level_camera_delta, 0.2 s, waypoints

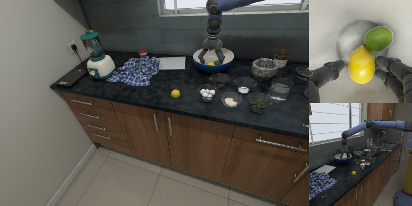R 285 591 977, 0 100 0, 87 0 -49, 63, tips 0 -44 177, 15 42 178, -15 42 178. Camera 641, -9 66 74, 99 14 0

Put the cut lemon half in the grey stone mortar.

R498466499500500500493t500503500i500497500m500497499
